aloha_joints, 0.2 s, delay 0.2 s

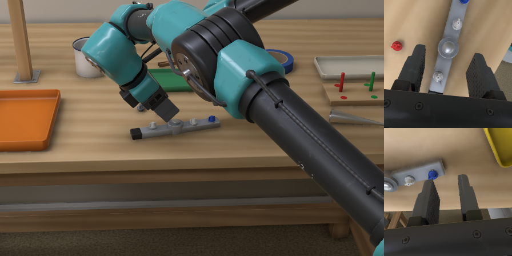R joints -19 61 73 -23 56 60, 744 -39 73, -1 0 -100, -46 -89 0, 28. L joints -6 69 43 18 76 -103, 795 83 69, -16 -59 -79, -97 26 0, 56. Camera -192 767 746, 68 -52 -52, -61 -79 0
[-0.105, 1.208, 0.756, 0.313, 1.321, -1.800, 0.60, -0.328, 1.056, 1.269, -0.398, 0.979, 1.053, 0.30]

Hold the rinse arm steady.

[-0.105, 1.217, 0.745, 0.313, 1.333, -1.812, 0.60, -0.327, 1.056, 1.269, -0.397, 0.979, 1.052, 0.30]
